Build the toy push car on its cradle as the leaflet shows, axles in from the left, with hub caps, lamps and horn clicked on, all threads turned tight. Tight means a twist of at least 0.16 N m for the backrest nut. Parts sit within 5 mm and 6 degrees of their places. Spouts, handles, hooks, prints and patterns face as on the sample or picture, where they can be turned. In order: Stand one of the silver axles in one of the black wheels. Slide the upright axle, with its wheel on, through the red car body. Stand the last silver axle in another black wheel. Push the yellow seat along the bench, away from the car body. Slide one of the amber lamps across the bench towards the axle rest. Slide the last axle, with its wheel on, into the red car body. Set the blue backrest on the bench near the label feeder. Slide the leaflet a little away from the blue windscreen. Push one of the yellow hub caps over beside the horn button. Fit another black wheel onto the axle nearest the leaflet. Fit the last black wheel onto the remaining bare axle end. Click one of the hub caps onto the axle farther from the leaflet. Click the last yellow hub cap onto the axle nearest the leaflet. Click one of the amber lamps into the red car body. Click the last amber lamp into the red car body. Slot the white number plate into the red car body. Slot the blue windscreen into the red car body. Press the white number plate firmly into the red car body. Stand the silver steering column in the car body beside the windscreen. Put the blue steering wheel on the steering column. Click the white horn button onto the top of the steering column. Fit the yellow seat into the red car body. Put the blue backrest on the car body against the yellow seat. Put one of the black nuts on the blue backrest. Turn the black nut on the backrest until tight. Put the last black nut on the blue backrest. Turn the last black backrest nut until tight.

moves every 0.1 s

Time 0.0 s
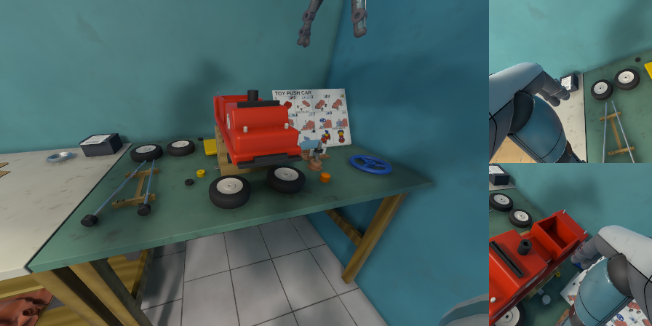C530 R555482373499600500445500584119t521486652i530630654m506630655e650489299 L431468333499600500555500416119t521514652i530370654m506370654e385480237 E466529

hold
R500498500 L500498500
R500495499e501494499 L500494499e501501506
R501489499e502488497 L501489498e501501510
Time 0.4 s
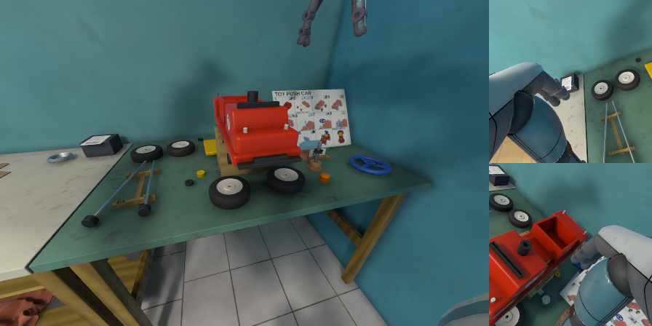C530 R554482373499600500445500584119t521486652i530630654m506630655e649489299 L431468333499600500555500416119t521514652i530370654m506370654e385481239 E466529

R501484499e502483496 L501485498e502496509
R501481499e502479496 L501481499e504491508
R500477499e502474495 L501477500e505486506
R500474499e501470494 L501473499e506481504
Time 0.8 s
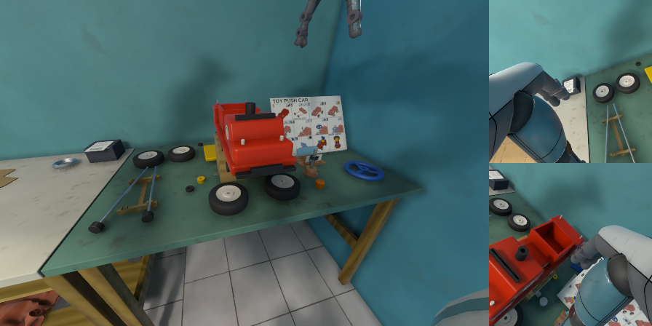C530 R553483376499600500445500584119t521486652i530630654m506630655e648489300 L430468335499600500555500416119t521514652i530370654m506370654e385487244 E466529

R500472499501500500500e500470494 L500472499e506479502
R500473500e500472494 L500474500e506478500
R500478500e501476496 L500479501501500501500e504480499
R500481501e501477497 L499481501e502482498
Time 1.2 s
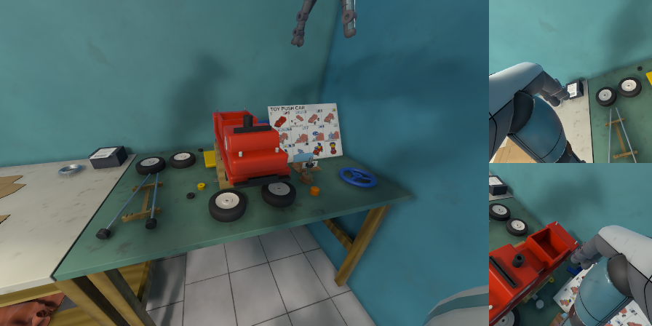C529 R551482378499600501445499584119t521486652i530630654m506630655e646487301 L428468337499600500555501416119t521514652i530370654m506370654e386488247 E466529

R500480501e501476497 L499480501e503481499
R500478500e500475496 L500478500e504479499
R500479499e500477497 L500479499e504480499
R500481500e500478497 L500480499e503482499
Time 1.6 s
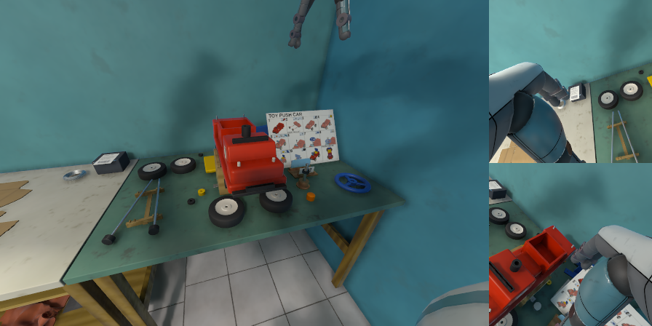C529 R550483380499600500445499584119t521486652i530630654m506630655e645486301 L426468339499600500555501416119t521514652i530370654m506370654e386489249 E466529

R500479501e500477497 L500479500e504481500
R500479501e500477497 L500479501e504480499
R500480500e500478498 L500480501e503481499
R500479500e500478498 L500480500e503481500
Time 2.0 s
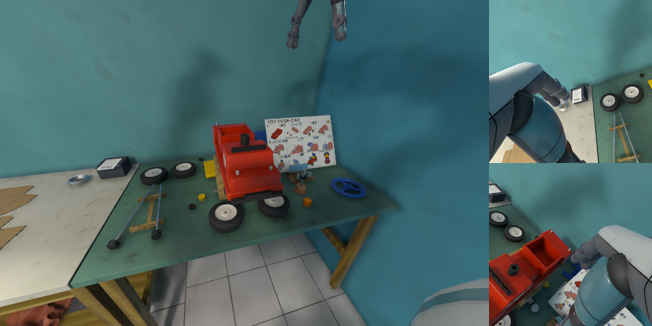C530 R549483382499600500445499584119t521486652i530630654m506630655e644484302 L425468341499600500555501416119t521514652i530370654m506370654e386489250 E466529

R500478500e500477497 L500478500e504480499
R500480500e500478497 L500479500e503480499
R500480500e500478498 L500480500e503481500
R500478500e499477498 L500478500e503480500
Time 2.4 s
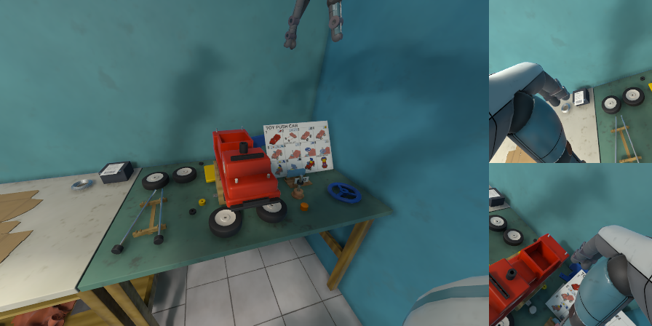C530 R548483384499600501445499584119t521486652i530630654m506630655e642485303 L424468343499600500555501416119t521514652i530370654m506370654e386491252 E466529

R500478500e500477498 L500479500e504479499
R500479500e500477497 L500479500e503480499
R500480500e500477497 L500480500e503481500
R500480500e500477498 L499480500e503481500
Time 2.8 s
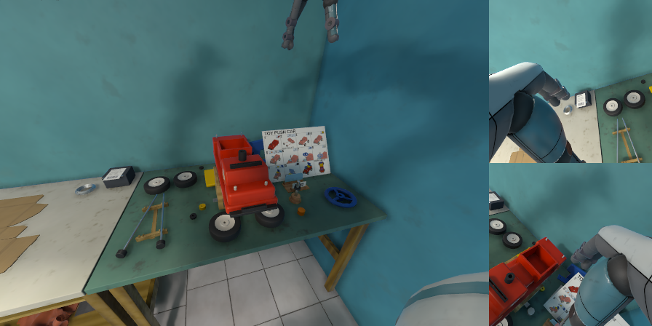C530 R547483386499600500445499584119t521486652i530630654m506630655e641484303 L423469345499600500555501416119t521514652i530370654m506370654e387492253 E466529

R500479500e500477498 L499480501e503480500
R499480501e500477498 L499481501e503481499
R499484501e501479498 L500485501e502483499
R499490501e502484500 L499490501499500500500e500488499
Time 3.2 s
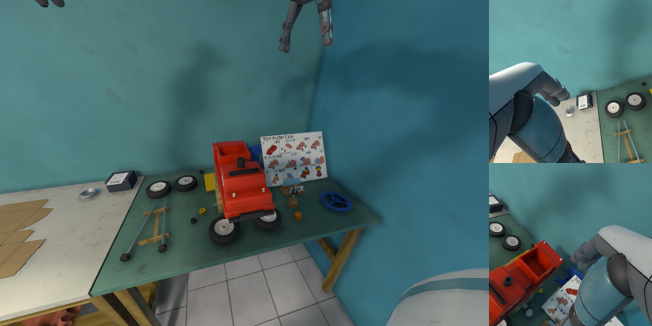C530 R545485388499600500445499584119t521486652i530630654m506630655e639484305 L421471348499600500555501416119t521514652i530370654m506370654e386494256 E466529

R499495501499500500500e501491501 Le500493500
R500501502e500497501 L499500502
L499502502
hold
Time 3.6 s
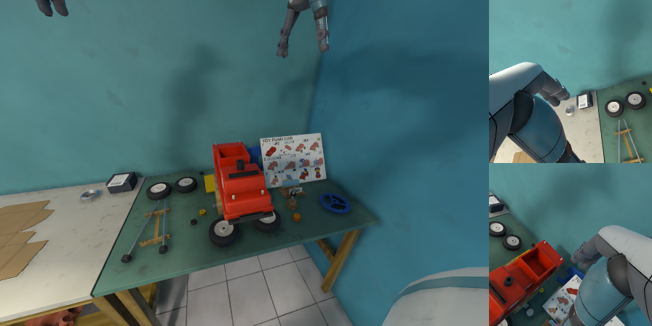C530 R544487389499600499445500584119t521486652i530630654m506630655e639484306 L420473349499600499555500416119t521514652i530370654m506370654e385495256 E466529

R500497499
hold
hold
R501501500 L500499500500500499500
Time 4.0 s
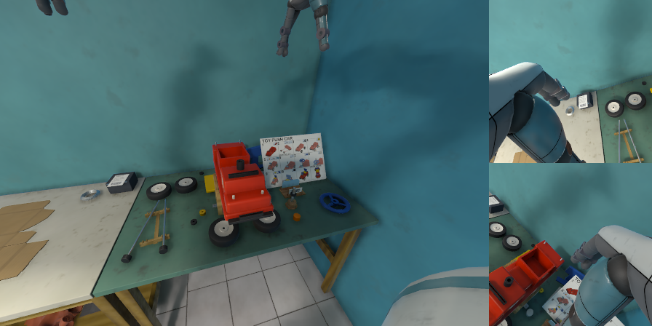C529 R544487389499600500445500584119t521486652i530630654m506630655e639484306 L420473349499600499555500416119t521514652i530370654m506370654e385495256 E466529

R503503500
R506505500500501500500 L500500501500500500500
R509506500 L501499500
R512509499499502500500e508508497
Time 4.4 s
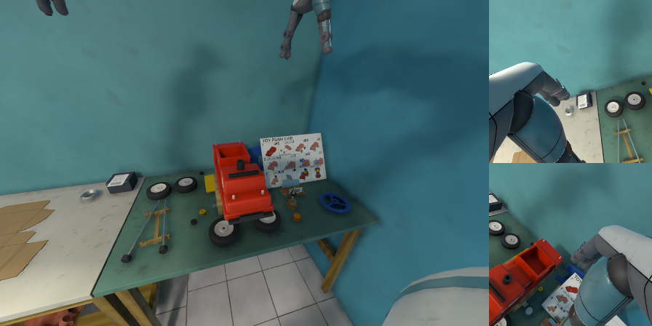C530 R547489389499600500446500584119t521486652i530630654m506630655e641486306 L420473349499600499555500416119t521514652i530370654m506370654e385495256 E466529

R513512498499502501500e510510495
R514514498499502501500e512513495
R515516498499502500500e512515497
R516519498498502500500e513517497
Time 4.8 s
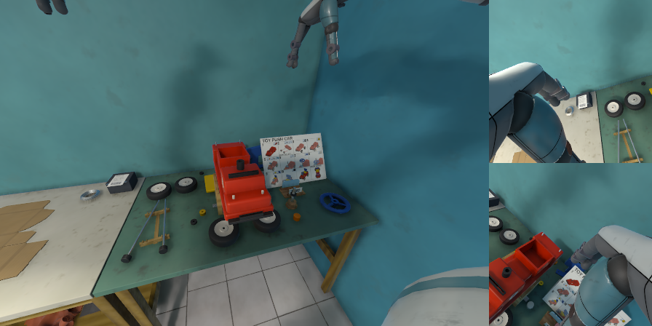C530 R553496388498600498449501586119t521486652i530630654m506630655e646492304 L420473349499600499555500416119t521514652i530370654m506370654e385494256 E466529

R515522498498502501500e514520497
R514524497498502501500e514523498
R513526496498502500500e513524499
R510528495498501500500e513526500
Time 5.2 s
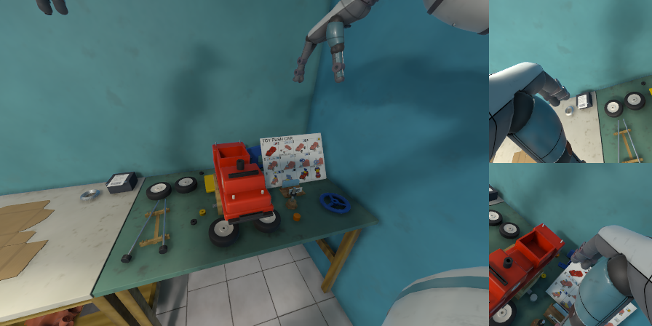C530 R558506387497600495451503587119t521486652i530630654m506630655e651501303 L420473349499600499555500416119t521514652i530370654m506370654e385494256 E466529

R507529495498501501500e512527501
R504530494498500501500e510528502
R501532493498499500500e508529504
R497532492498499500500e506529506
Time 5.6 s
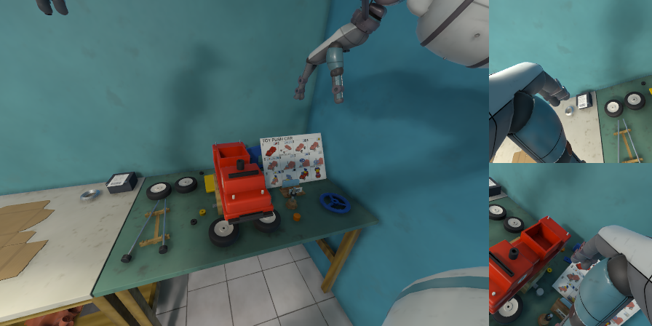C530 R559518385496600493451504587119t521486652i530630654m506630655e656514304 L420473349499600499555500416119t521514652i530370654m506370654e385494256 E466529

R493531492498498501500e505530507
R489531491498497501500e502530510
R485530489498497500500e500530512
R481528488499497500500e497529514
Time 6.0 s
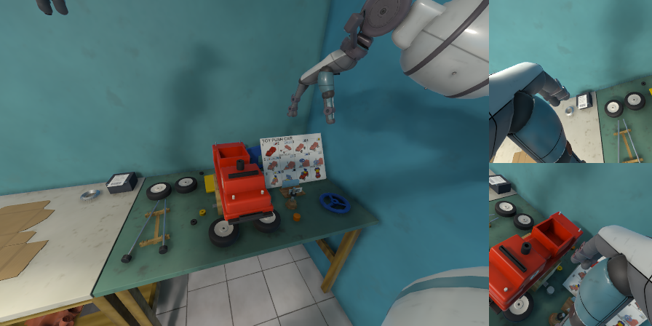C530 R554533380495599490448506585119t521486652i530630654m506630655e657527308 L420473349499600499555500416119t521514652i530370654m506370654e385494256 E466529

R478527487499496500500e495528515
R476524486500495500500e493526516
R475522485500494500500e492525517
R473519485501494500500e489524518
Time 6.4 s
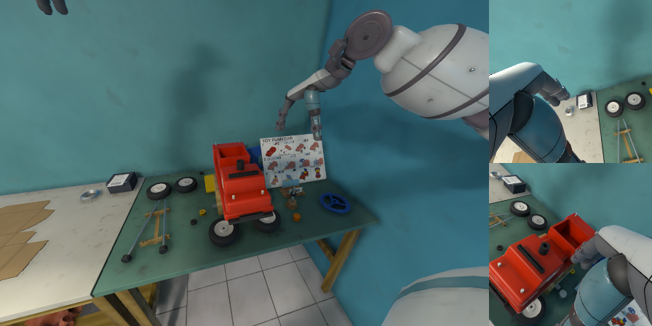C530 R544542374496599490441505581119t521486652i530630654m506630655e655538315 L420473349499600499555500416119t521514652i530370654m506370654e385494256 E466529

R472517484501494500500e488521519
R472516483501494500500e487519519
R472513483501494500500e486515518 Le500500500
R473511483502494499500e487512518
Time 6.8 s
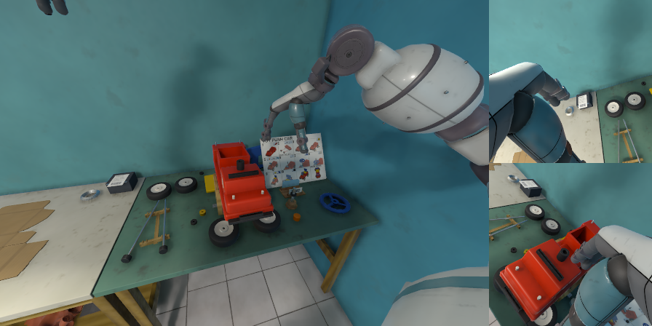C530 R532549368497600492435504576119t521486652i530630654m506630655e650546322 L420473349499600499555500416119t521514652i530370654m506370654e385494256 E466529

R474509483503494499500e486511517
R475507483503495499500e487508516
R479506485502495500500e487505513
R481505486502495500500e488505512
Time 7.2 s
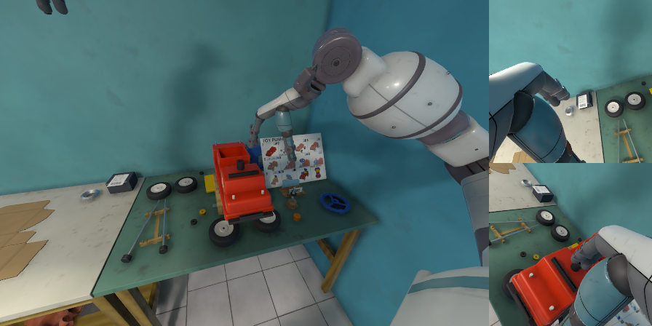C530 R523551361499600496429502571119t521486652i530630654m506630655e644550329 L420473349499600499555500416119t521514652i530370654m506370654e386494256 E466529

R483505487502496500500e489505511
R486503489502497499500e490501510
R488502491501497499500
R491502492501497500500
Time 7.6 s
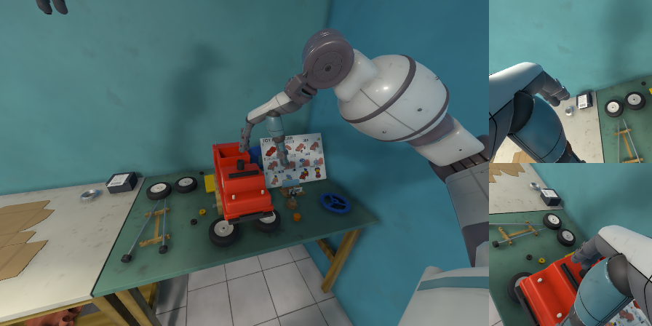C530 R517553357500600499426501567119t521486652i530630654m506630655e639551334 L420473349499600499555500416119t521514652i530370654m506370654e386494256 E466529

R493502494501498500500
R496501496
hold
hold
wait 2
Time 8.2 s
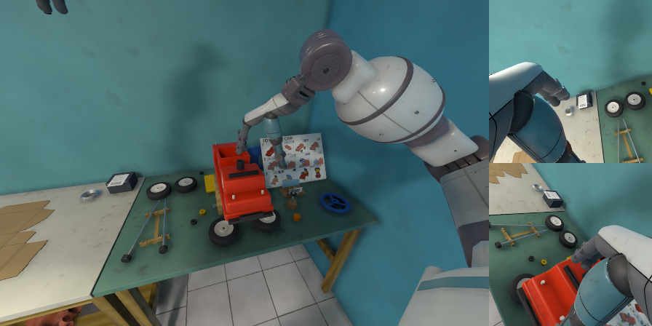C530 R515553355500600500425500566119t521486652i530630654m506630655e637552335 L420473349499600499555500416119t521514652i530370654m506370654e386494256 E466529

Li501500500m501500500
Li503500500m502500500
Lm503500500
Li503499500
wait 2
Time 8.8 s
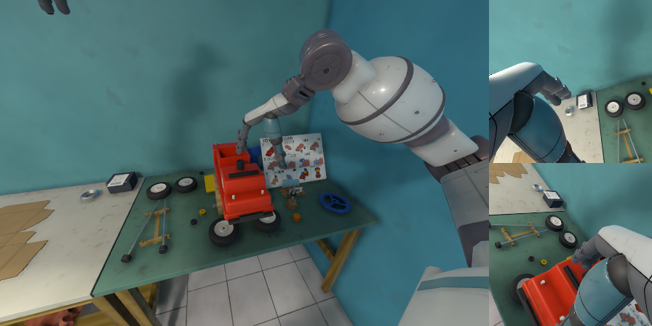C530 R515553355500600500425500566119t521486652i530630654m506630655e637552335 L420473349499600499555500416119t521514652i534370653m509370654e386494256 E466529

hold
L500502500i500503501
L498513502501498500500t500497501i500506501m500504500e493499491
L495526503501496500500t500493501i500509501m500507500e486499481
L492539503502493499500t500490501i500510500m500510500e481499473
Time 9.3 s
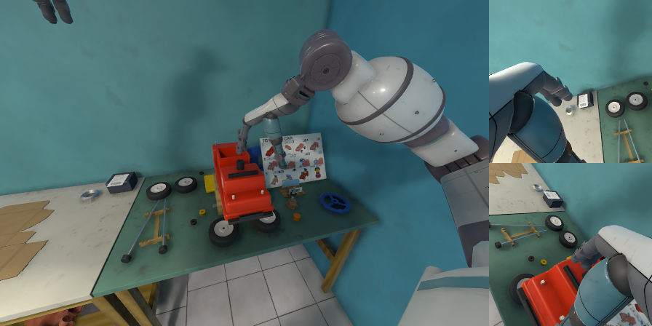C530 R515553355500600500425500566119t521486652i530630654m506630655e637552335 L420476349499600500557501418119t522513652i534375655m509372654e383494252 E466529

L492548504502492498500t500489501i500510500m500511500e481497469
L491553504503491498500t500489500i500511500m500511500e481503473
L491554504503490498500t500489500i500511500m500511500e482514484
L491555505503490498500t500489500i500511500m500511500e483524493
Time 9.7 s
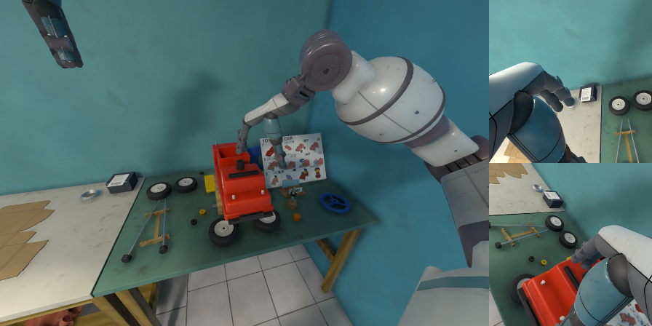C529 R515553355500600500425500566119t521486652i530630654m506630655e638552335 L416499351501600504568503426088t522497653i534390655m509387654e375496243 E466529

L491555506503491498500t500489500i500511500m500511500e485527497
L491554506503491498500t500489500i500511500m500512500e486528498
L492553505502491498500t500490500i500511500m500512500e488526499
L492553504502491498500t500491500i500511500m500512500e489526499
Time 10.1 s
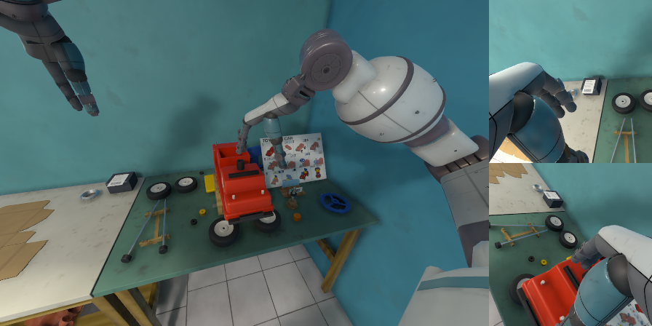C530 R515553355500600500425500566119t521486652i530630654m506630655e638552335 L412522354502600508577504436062t522484653i534403655m509401655e369507242 E466529

L492554504503490499500t500491500i500511500m500511500e490524498
L492554504503490499500t500491500i500511500m500511500
L492553504502491499500t500490500i500506500m500511500
L491554505502491499500t500490500i500506500m500505500
